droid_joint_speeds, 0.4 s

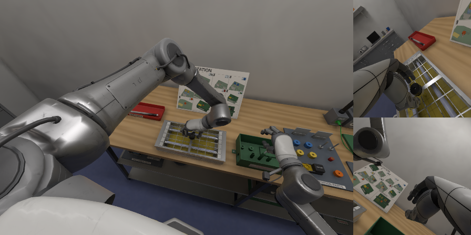R joints 8 43 -41 111 -43 -28 82, 608 -182 212, 67 22 -71, 67 22 71, 25, tips 15 30 134, 26 71 136, 7 71 136, -11 44 71. L joints 89 19 -125 67 -81 77 -19, 580 136 92, -1 0 -100, 14 -99 0, 48, tips 13 -18 134, 26 -82 135, 6 -83 135, -11 -43 71. Torso joints 864. Base. Head 24 49. Camera 128 30 760, 60 26 -75, 40 -92 0

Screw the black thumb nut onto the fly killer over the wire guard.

[0.00, 0.00, 0.00, 0.00, 0.00, 0.00, 0.00, 0.76, 0.000, 0.000, 0.000, 0.000, 0.000, 0.000, 0.000, 0.000, 0.000, 0.000, 0.000, 0.000, 0.10, 0.08, 0.02, 0.17, 0.01, 0.03, 0.06, 0.53, 0.000, 0.000, 0.000, 0.000, 0.000, 0.000, 0.000, 0.000, 0.000, 0.000, 0.000, 0.000, 0.000, 0.000, 0.000, 0.000, 0.00, 0.00]
